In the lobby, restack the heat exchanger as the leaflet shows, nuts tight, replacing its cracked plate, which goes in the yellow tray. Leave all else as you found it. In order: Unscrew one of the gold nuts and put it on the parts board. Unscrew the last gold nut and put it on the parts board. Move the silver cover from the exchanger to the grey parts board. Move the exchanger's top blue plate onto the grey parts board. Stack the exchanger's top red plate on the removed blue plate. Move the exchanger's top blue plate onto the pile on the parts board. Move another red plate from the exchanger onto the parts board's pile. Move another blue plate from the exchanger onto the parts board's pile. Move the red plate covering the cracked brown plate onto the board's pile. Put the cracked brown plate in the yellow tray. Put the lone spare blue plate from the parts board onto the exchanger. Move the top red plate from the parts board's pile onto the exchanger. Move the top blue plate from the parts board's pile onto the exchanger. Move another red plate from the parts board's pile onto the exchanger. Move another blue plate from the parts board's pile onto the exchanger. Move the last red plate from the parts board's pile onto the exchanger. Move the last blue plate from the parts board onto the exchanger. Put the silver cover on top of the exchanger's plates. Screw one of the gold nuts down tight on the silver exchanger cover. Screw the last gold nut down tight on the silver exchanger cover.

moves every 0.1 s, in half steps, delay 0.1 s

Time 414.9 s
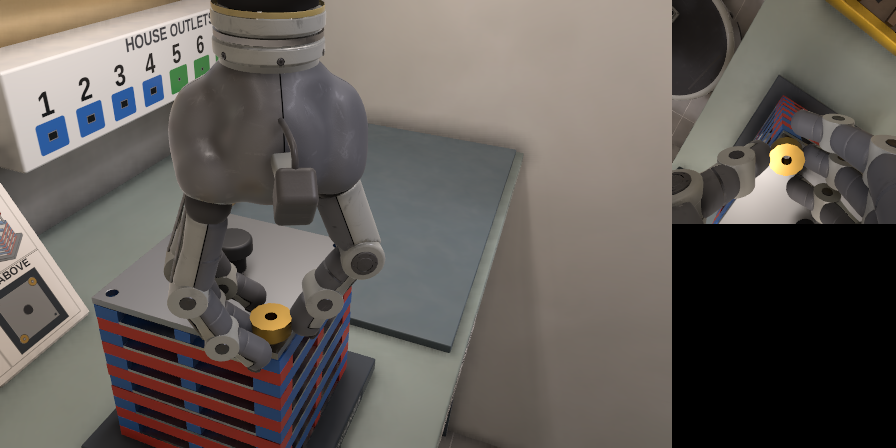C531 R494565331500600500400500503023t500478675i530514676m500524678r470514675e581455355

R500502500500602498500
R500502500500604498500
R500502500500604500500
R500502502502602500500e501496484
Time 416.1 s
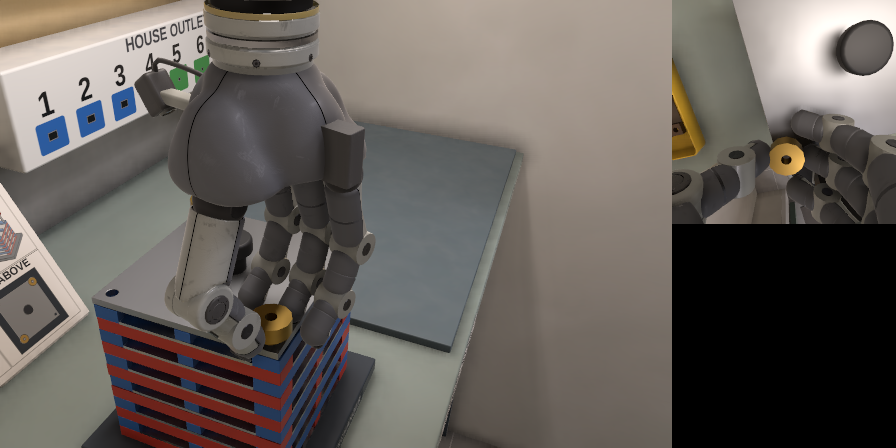C531 R493565331500600500568500573023t500478675i530514676m500524678r470514675e581452343

R502502502500582500500t500503499m500496499e500500496
R502502502500556500500t500499500i500501500m500501500r500501500
R502502502500508500500t500498500i500502500m500502500r500502500
R502500500500462500500t500497500i500504500m500504500r500504500
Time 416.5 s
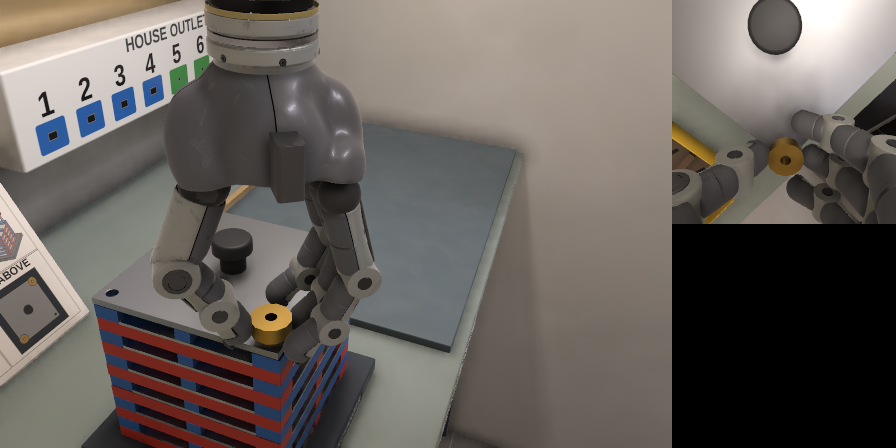C531 R493565331499600500594501533026t500476675i530515676m500525678r470515675e581452341

R502500500500428498500t500496500i500505500m500504500r500505500
R502500498500406500500t500492500i500512501m500505500r500511501
R500500498500398500500t500492500i500511502m500502500r500511502
R502498498500398500500t500495500i500509502m500501500r500509502
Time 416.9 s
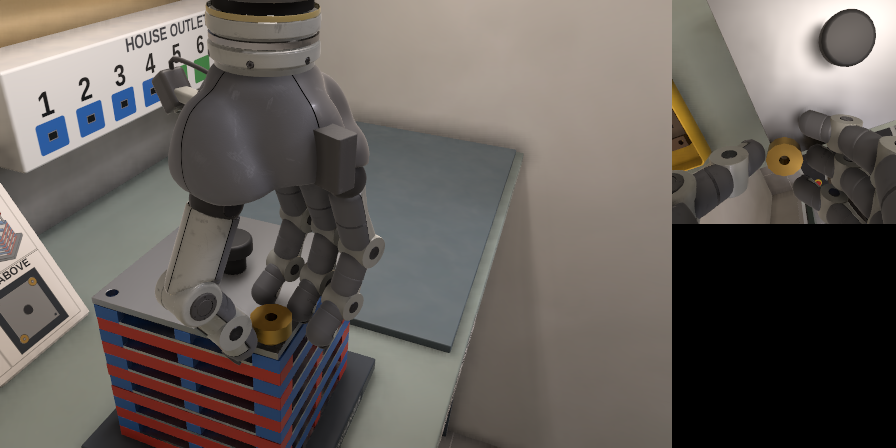C531 R493565331500600500554500584037t500469676i530525677m500530678r470524676e581452343

R502498500500398500500t500498500i500505501r500506502
R502500502500398500500e498504524
R502500500498398500500
R500500500498396500500
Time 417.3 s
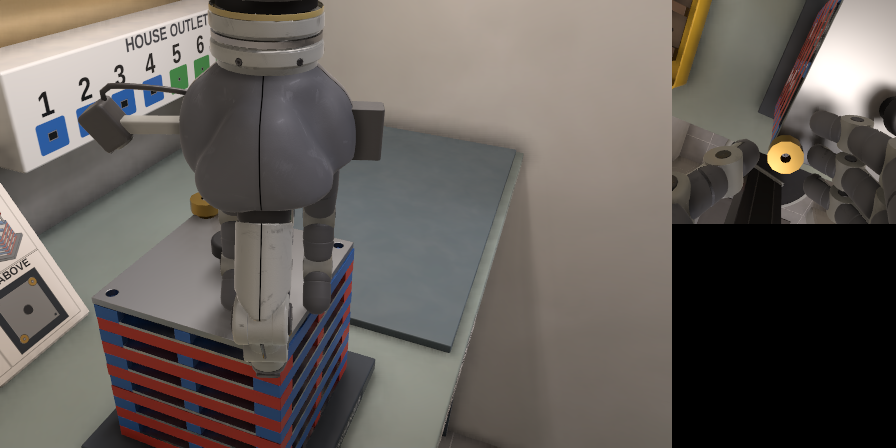C531 R494565331500600500489500599039t500467676i530529678m500530678r470529678e581453346

R500500500500396500500
R502500500500398500500
R502500502500398500500
R502498502500398500500
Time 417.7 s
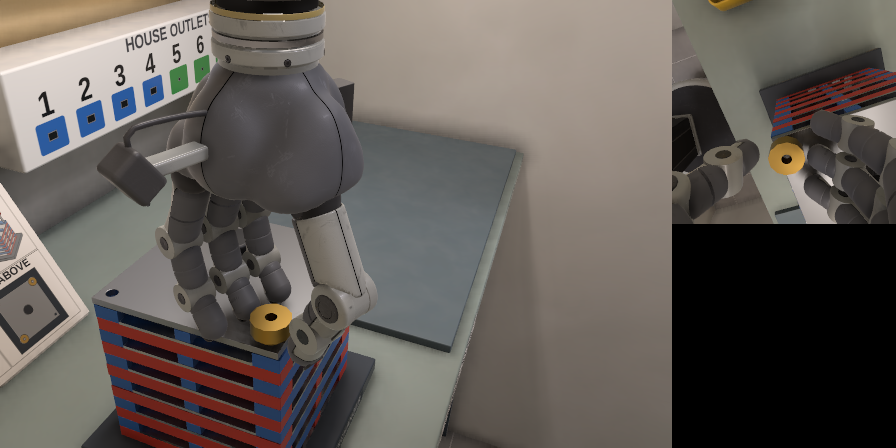C531 R494565331500600500415500552039t500467676i530530678m500530678r470530678e581454351

R502498502500398500500e498510528
R502500502500398498500
R500500502500398500500
R498500500500398500500
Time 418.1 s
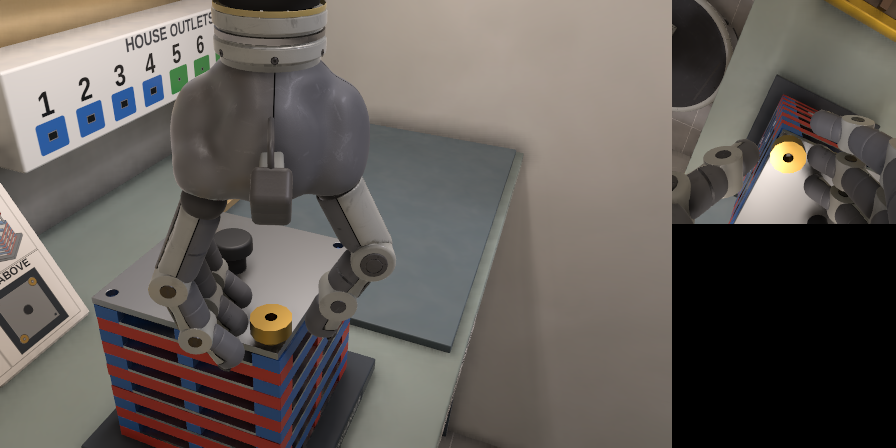C531 R494565332500600500401500486039t500467676i530530678m500530678r470530678e581455356

R500500502500398500500
R500500502500398500500e493514534
R500500502500398500500
R500500502500398500500
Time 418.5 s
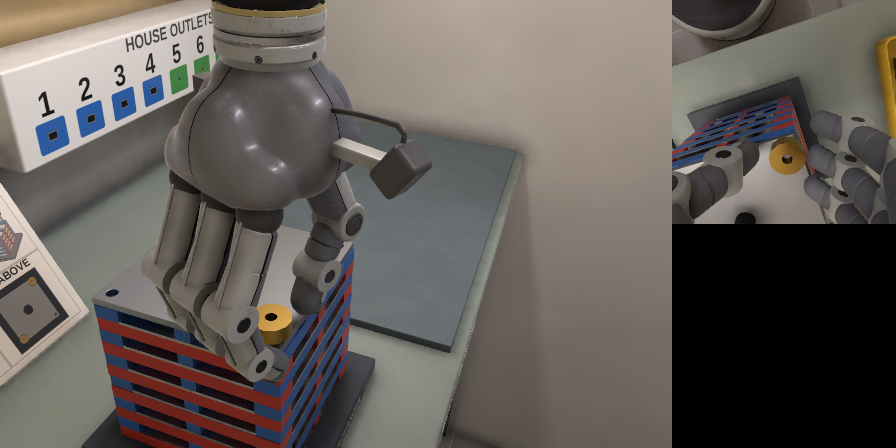C531 R494565332500600500449500414039t500467676i530530678m500530678r470530678e580458364

R498500500500398500500
R498500500500398498500
R498500500500398498500
R498500500500398500500e491520531
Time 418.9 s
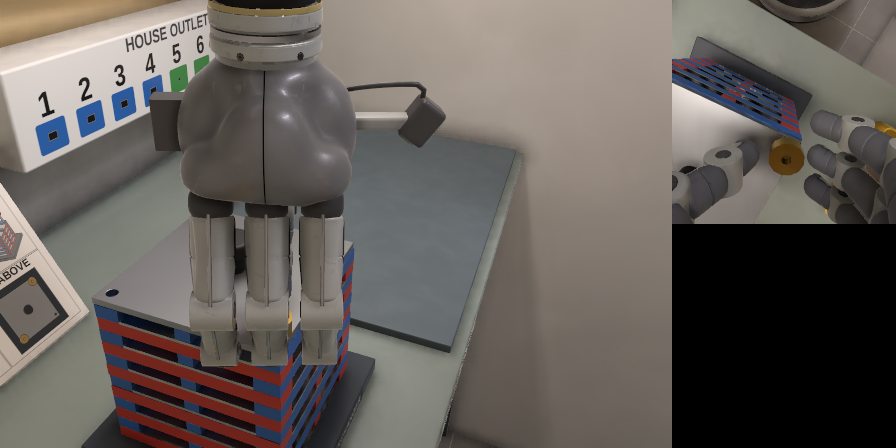C531 R493565332500600500525500403039t500467676i530530678m500530678r470530678e578462370

R498500500500398500500
R498500500500402500500t500504500i500496500m500496500r500496500
R498500498500418500500t500512500i500489500m500489500r500489500
R500498498500440500500t500503500i500499500m500498500r500498500
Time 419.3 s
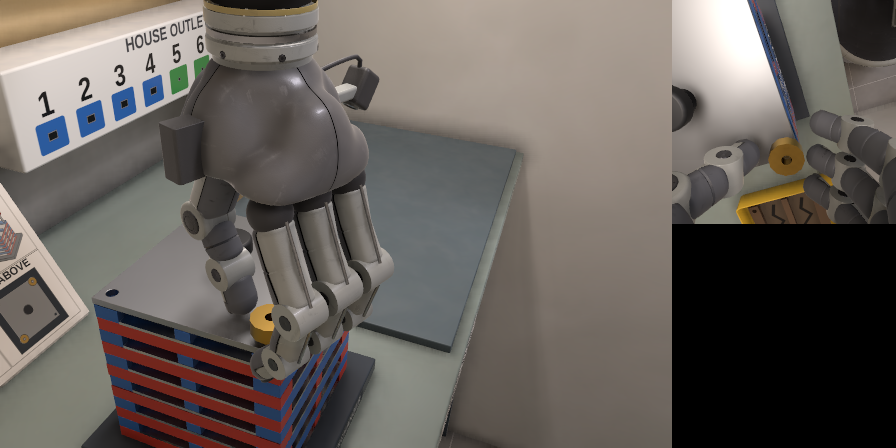C531 R493564332500600500580500439036t500469676i530528678m500528678r470528678e577465375

R500498500500468500500t500502500i500498500m500498500r500497500
Rt500505500i500496500m500501500r500496500
Rt500505500i500495500
Ri500495500
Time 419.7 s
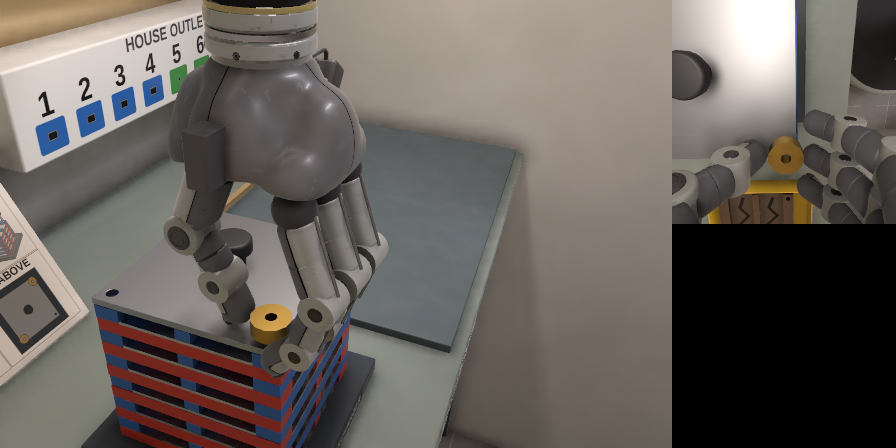C531 R493564332500600500590500457028t500475676i530523678m500526678r470522678e576466376

R500500500500504500500t500502499i500500499m500497499r500498499
R500500500500524500500t500507497i500498499m500494498r500497498e502500500
R502500500500548500500t500512495i500495498m500491497r500494497
R502500500500574500500t500513495r500495498
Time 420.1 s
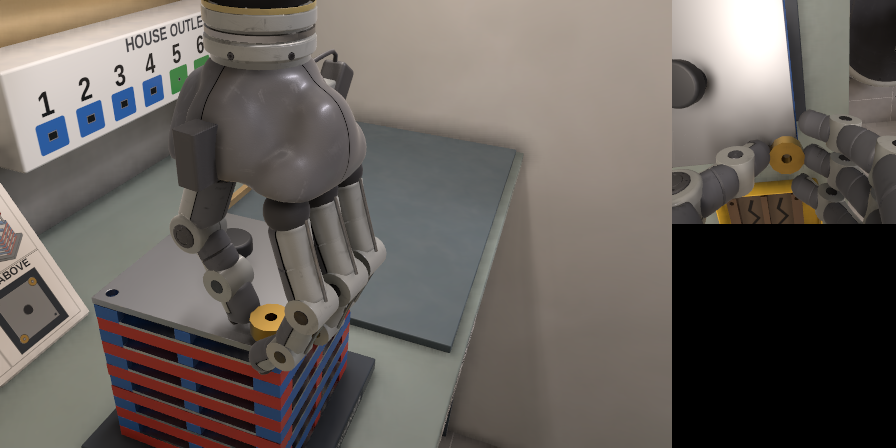C531 R493564332500600500584500446025t500477675i530520677m500525678r470518677e576466376

R502500500500592500500i500495499m500491498r500496499
R504498500500600500500m500490498e508482475
R504498500502604500500r500498500
R504500498502604500500m500489497
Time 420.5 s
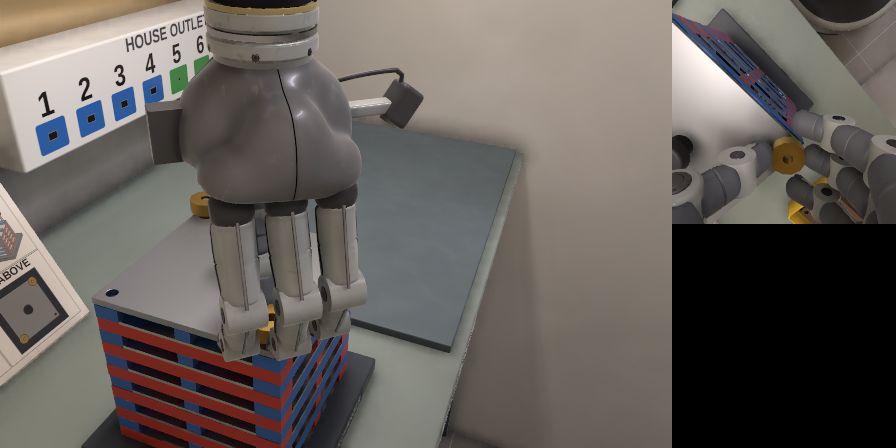C531 R493565332500600500518500402023t500479675i530514676m500526678r470513676e578462370

R504500498500602500500t500511496i500499500m500488497
R502498498500602500500r500499500e506484474
R502498498502602500500m500488497
R502500498502602500500
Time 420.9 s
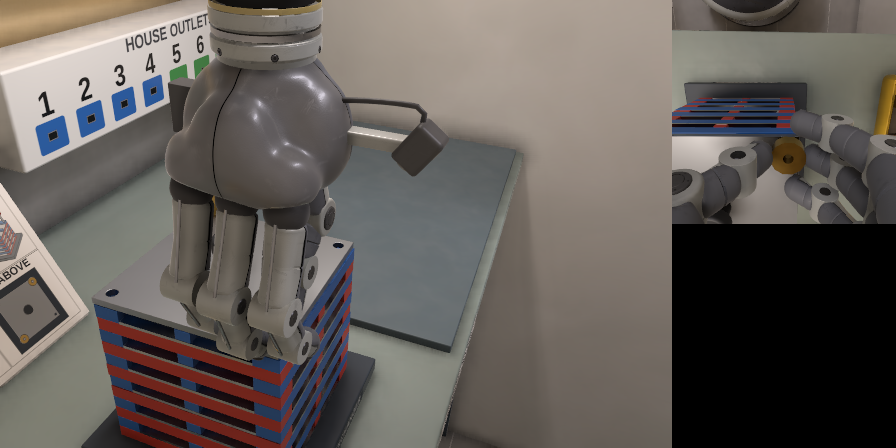C531 R494565332501600500443500418023t500479675i530513676m500526678r470512676e580458363

R502500498500602502500m500487497
R500500498500604500500e506490476
R500498498500604500500
R500500498500602500500
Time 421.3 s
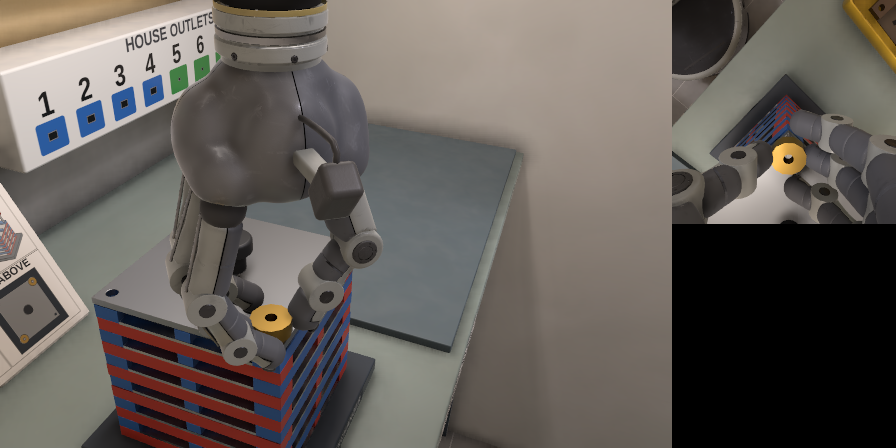C531 R494565331500600500401500484023t500479675i530513676m500525679r470512676e581455357

R500500498500602500500
R498500500500602500500
R498500500500602500500
R498500500500604498500e497496484
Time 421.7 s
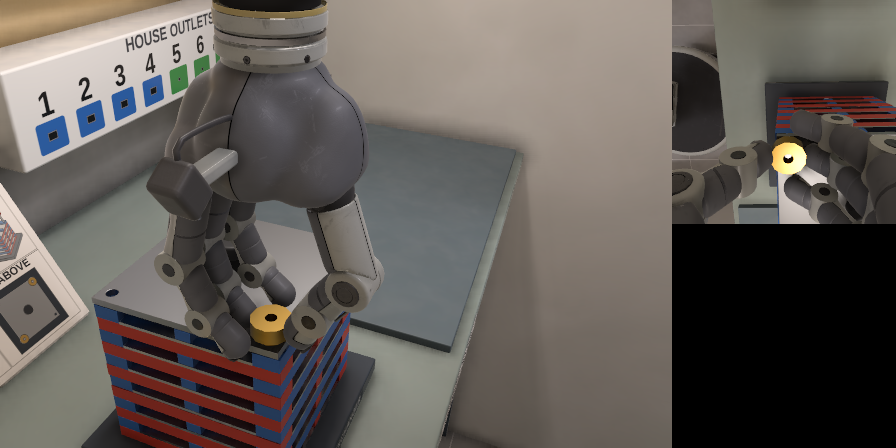C531 R494565331500600500419500559023t500479675i530513676m500526679r470512676e582454351

R498500500500604498500
R498500502500602500500
R500498502500602500500
R500500502500602500500
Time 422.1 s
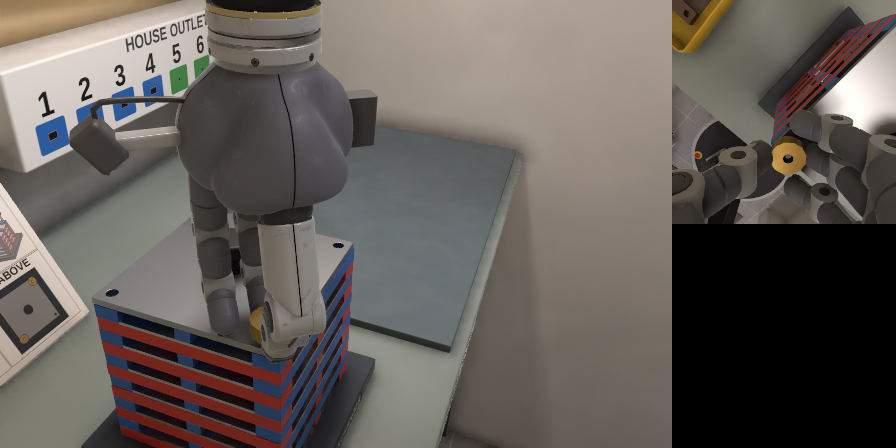C531 R493565331500600500475500597023t500479675i530513676m500525679r470512676e581453348

R500500502500604500500t500510497
R500500502500604500500e501500490
R500500502500602500500
R502500504500602500500
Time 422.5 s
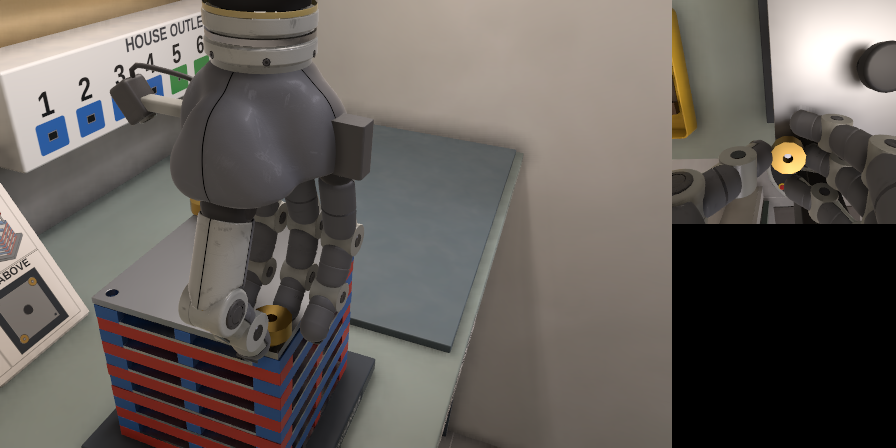C531 R493565331500600500560500580023t500479675i530513676m500525679r470512676e581453343

R502500502500600500500t500507497m500491497
R502500502500582500500t500503499m500497499
R502500502500556500500t500499500i500501500m500501500r500501500
R502500500500508500500t500498500i500502500m500503500r500502500
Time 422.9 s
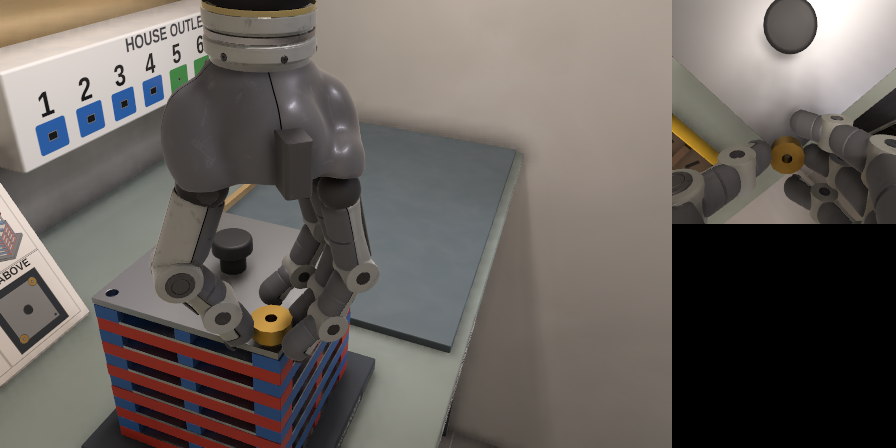C531 R493565331500600500595500530025t500478676i530513676m500526679r470512676e581452340

R502500498500462500500t500497500i500504500m500504500r500504500
R502500498500426500500t500496500i500505500m500505500r500505500
R502500500500406500500t500491500i500512502m500506500r500514502
R502500498500398500500t500493500i500512502m500502499r500513502e498502522
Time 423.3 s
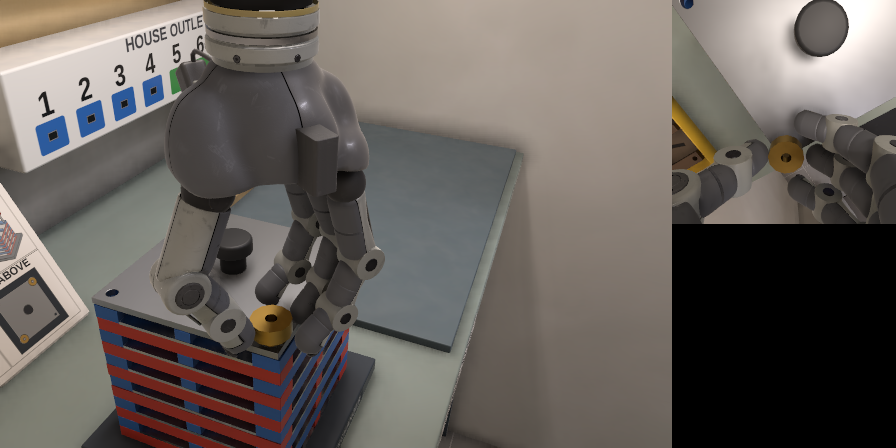C531 R493565331500600500577500564032t500474676i530517676m500530679r470516676e581452341

R502500498500398500500i500510502r500511502
R502500500500398500500m500498500r500506501
R502500498500396500500i500503500m500499500
R502500500500396500500
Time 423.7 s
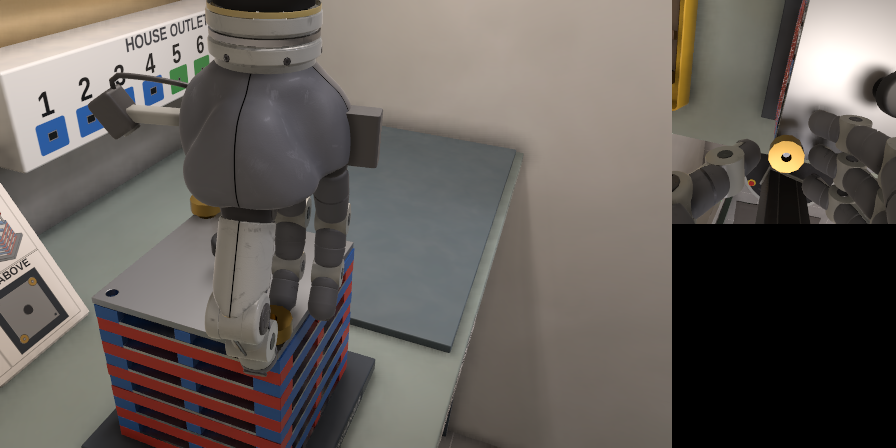C531 R493565331500600500508500600039t500468676i530528678m500531678r470528678e581452345

R502500502500398500500i500501500r500501500
R502500502500398498500
R502500500500398498500e498508526
R502500500498398500500
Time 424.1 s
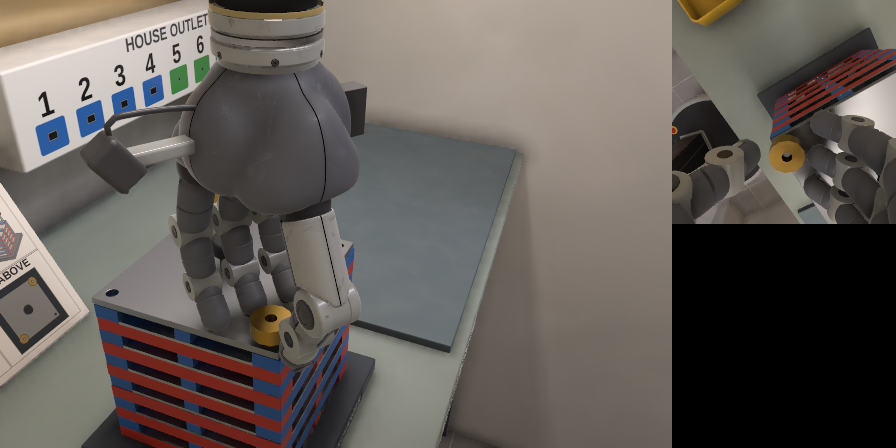C531 R494565331500600500427500569039t500468676i530530678m500530678r470530678e581454350

R504500504498398500500
R502500502500398500500
R500500500500398500500
R500500502500396500500e495510530
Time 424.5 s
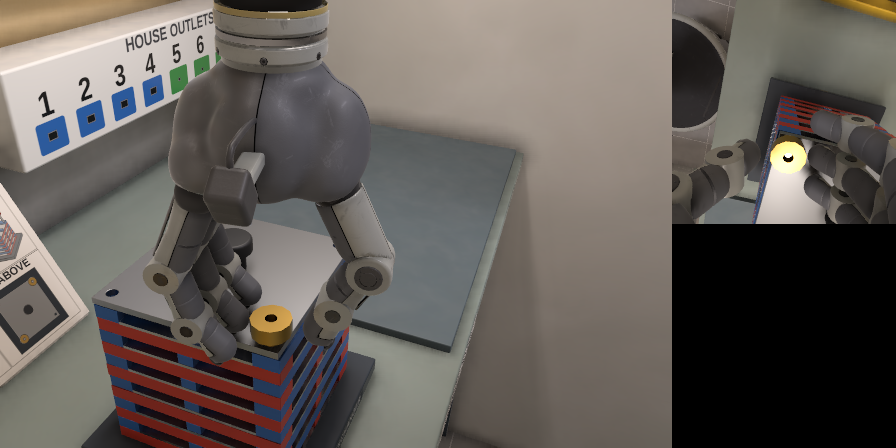C531 R494565331500600500400500506039t500468676i530530678m500530678r470530678e581455354

R500500504500396500500
R500500504500398498500
R498500502500398498500
R498500502500398500500
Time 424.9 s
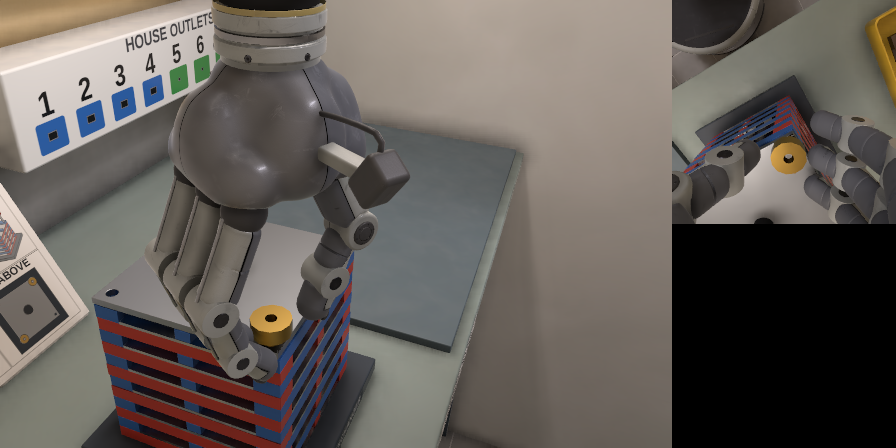C531 R494565332500600500433500425039t500468676i530530678m500530678r470530678e580457362

R500500502500398500500e493516534
R498500500500398500500
R496502500500398500500
R498500500500398500500
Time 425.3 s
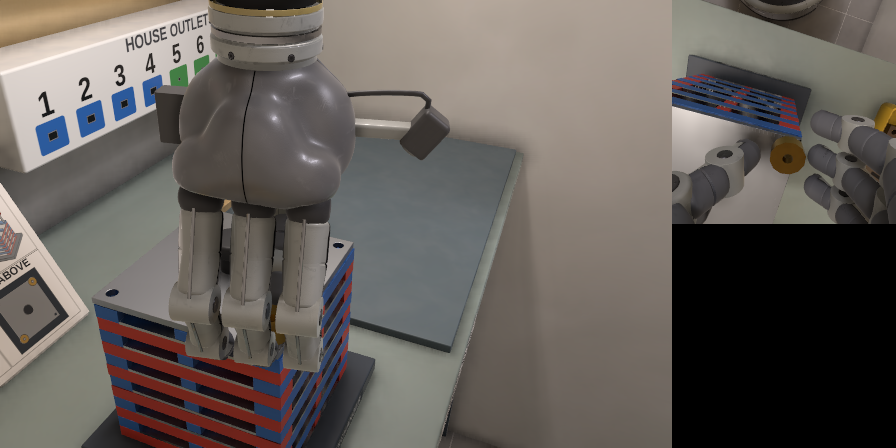C531 R493565332500600500497500400039t500468676i530530678m500530678r470530678e579460367

R500500500500398500500
R500500500500400500500e491522531
R498500498500402500500t500504500i500496500m500495500r500496500
R498500498500418500500t500511500i500489500m500489500r500489500
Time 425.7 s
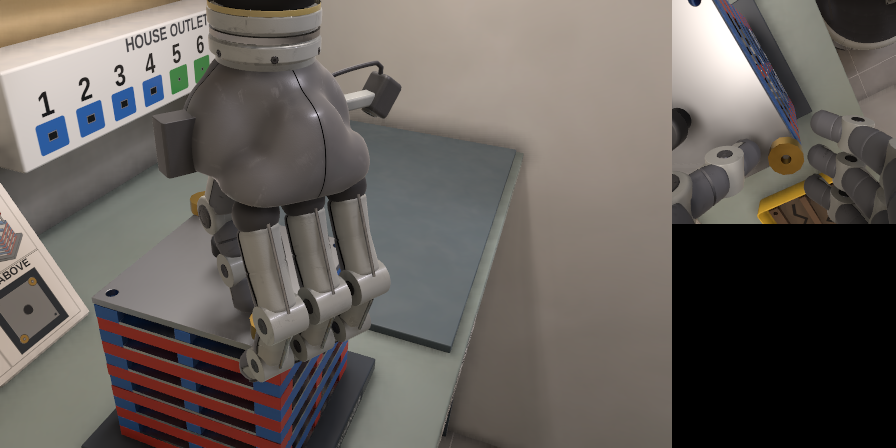C531 R493565332500600500575500434038t500468676i530529678m500530678r470529678e577465375

R498500498500442500500t500504499i500498500m500498500r500499500
R500500500500470500500t500502500i500498500m500497500r500498500
R500500502500490500500t500501500i500499500m500498499r500499500
Rt500507498i500495499m500494498r500495499
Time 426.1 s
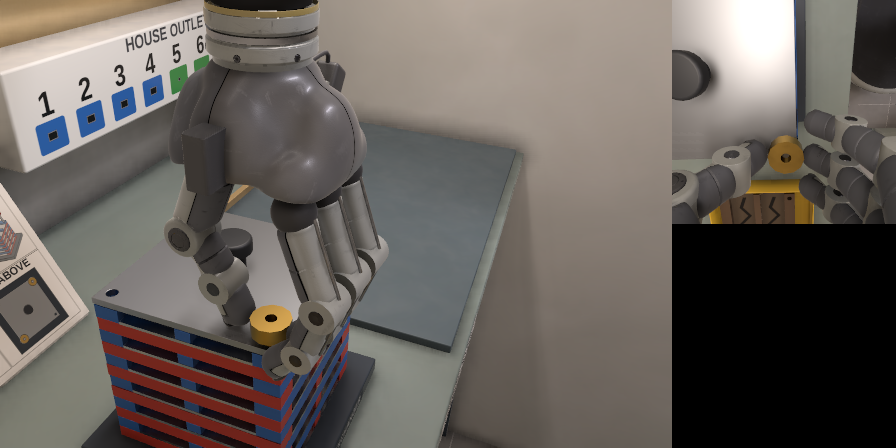C531 R493565332500600500590500457028t500474676i530525678m500525678r470525678e576467377

Rt500512496i500493498m500492498r500493498
Rt500514495i500492498m500491497r500493498
R500500500500504500500m500490498
R502500500500524500500m500489497r500496499
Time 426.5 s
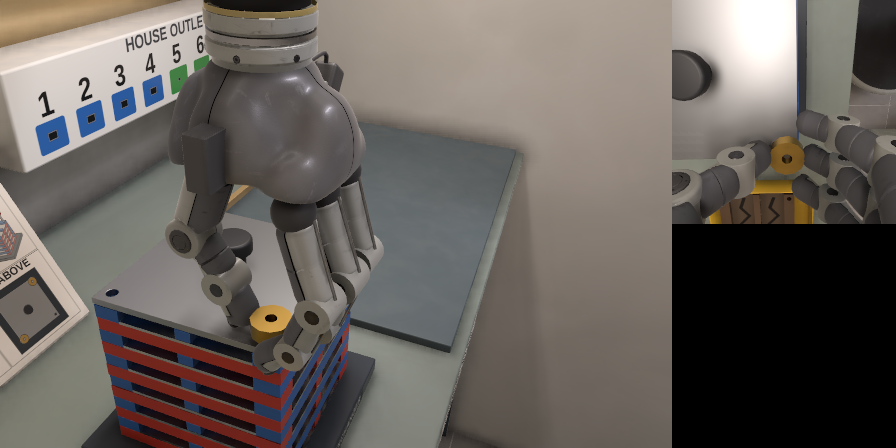C531 R493565332500600500590500457023t500478675i530517676m500525678r470518676e576467377

R502498500500548500500
R502498500500574500500i500499500m500488497e503488484
R504500500500594500500
R504500500500602500500
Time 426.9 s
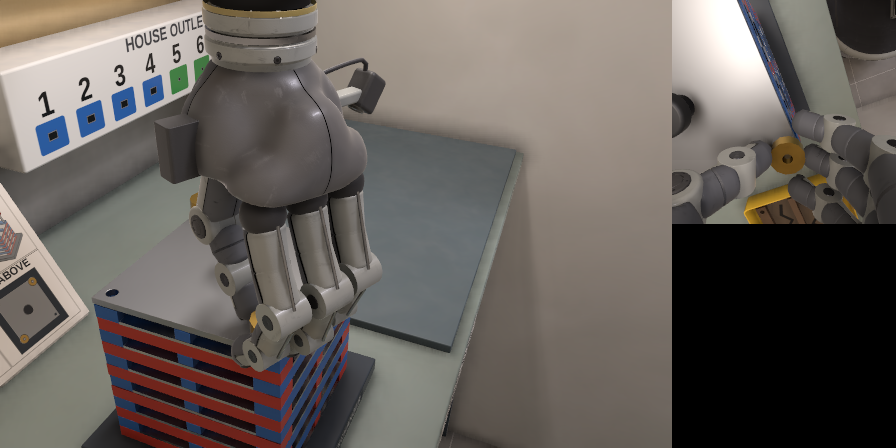C531 R493565332500600500555500416023t500479674i530515676m500525678r470515676e577464373

R504498500502602500500
R504500498502602500500i500499500e506484472
R504500498500602500500
R502498498500602500500
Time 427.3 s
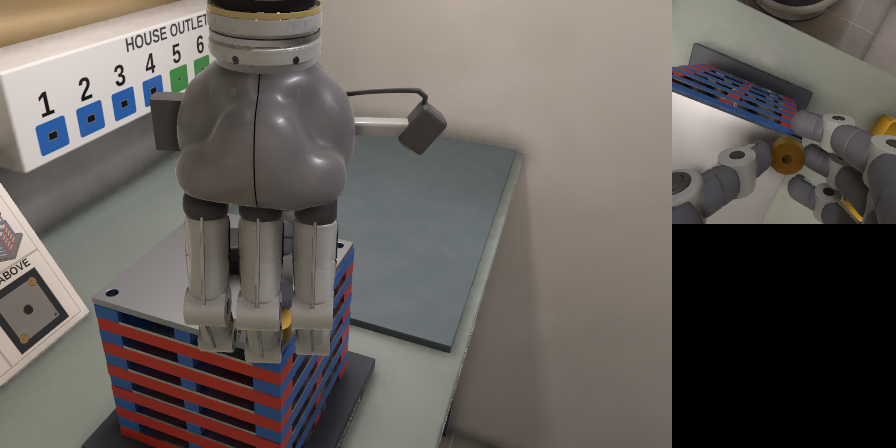C531 R494565332500600500489500401023t500479675i530514676m500525678r470515676e578461368

R502500498500602500500
R502500498500604500500
R502498498500604500500
R502500498502602500500t500511497m500487496r500499500
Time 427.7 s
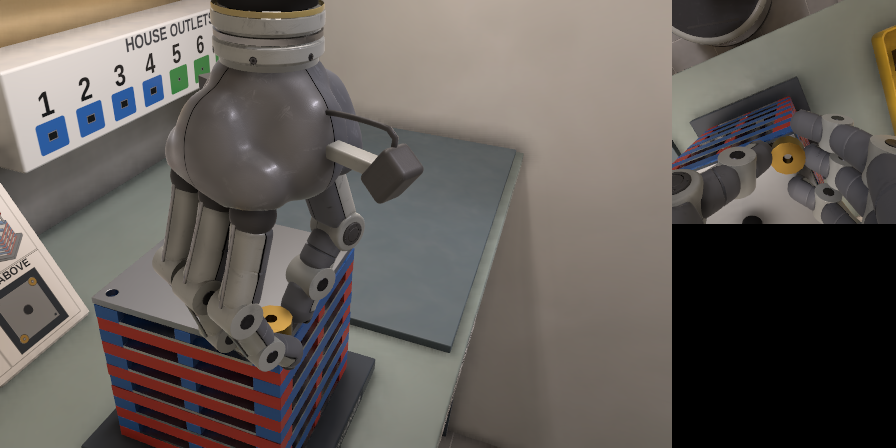C531 R494565332500600500421500439023t500479674i530514676m500525679r470515676e580457361

R500500498502602500500e502492476
R500500498500602500500
R500500498500602500500
R500500498500604500500t500511496i500499500m500485496r500499500
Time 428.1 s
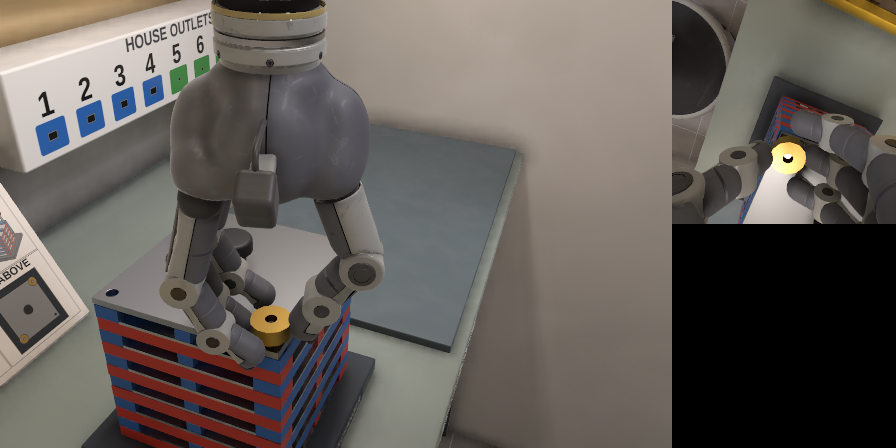C531 R494565331500600500403500523023t500480675i530514676m500525679r470514675e581455354

R498500500500602500500
R498500500500602500500
R498500500500604500500
R498500500500604500500e501496486
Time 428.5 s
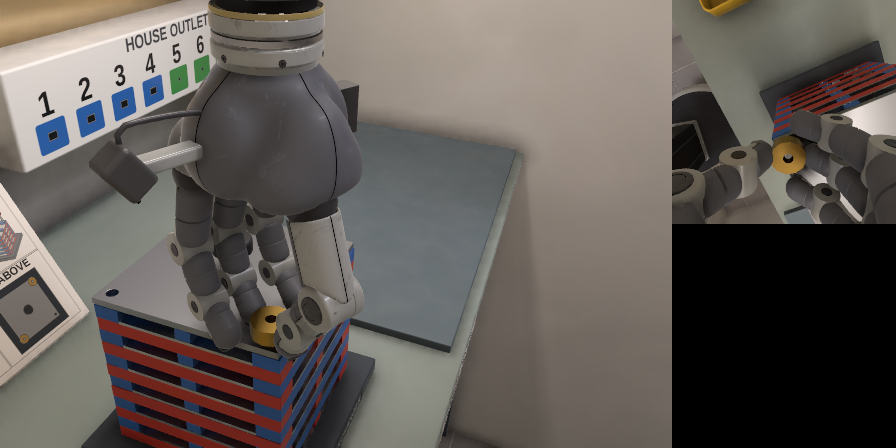C531 R494565331500600500448500586023t500480675i530513676m500525679r470513675e581453348

R500500502500602500500
R500500502500602500500t500509497i500501500m500486496
R500500502500604500500r500501501
R500500502500602500500t500509497
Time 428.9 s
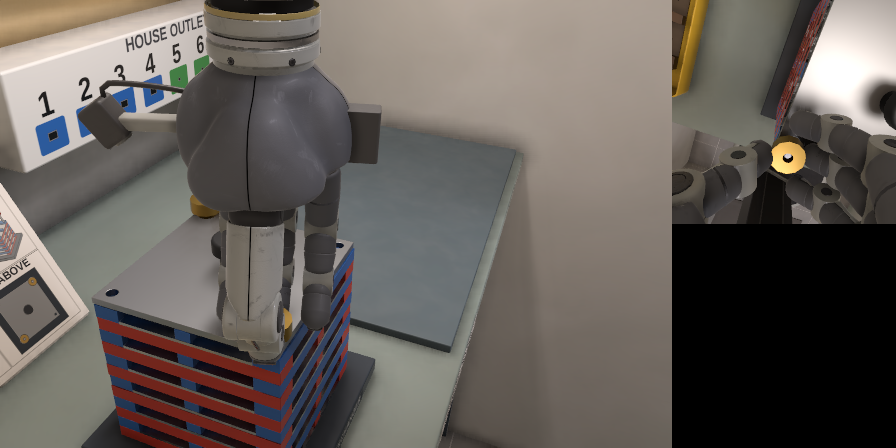C531 R493565331500600500515500599023t500479675i530513676m500525679r470513675e581453346

R500500502500602500500t500509497m500487496
R500500502500602500500
R502500502500598500500t500506498m500490497
R502500502500582500500t500502499m500497499e501500494
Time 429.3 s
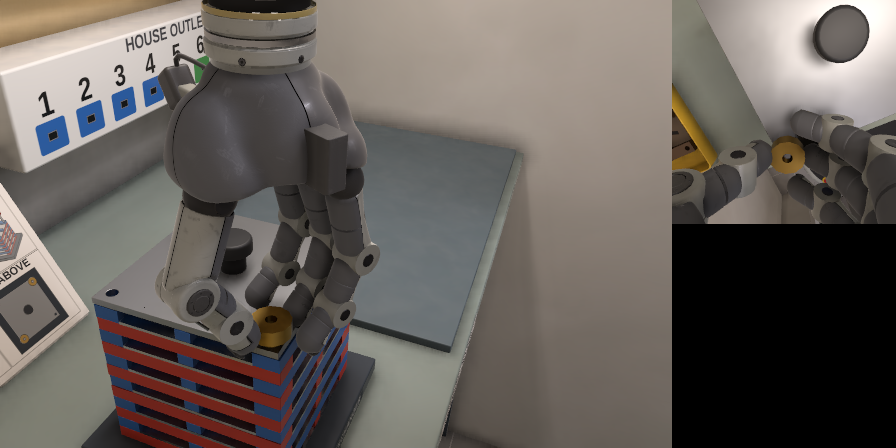C531 R493565331500600500586500551023t500479676i530514676m500525679r470514676e581452341

R502500500500556500500t500499500i500501500m500501500r500501500
R502500500500508500500t500498500i500502500m500502500r500502500
R502500498500462500500t500497500i500504500m500504500r500504500
R502500500500428500500t500496500i500505500m500504500r500505500
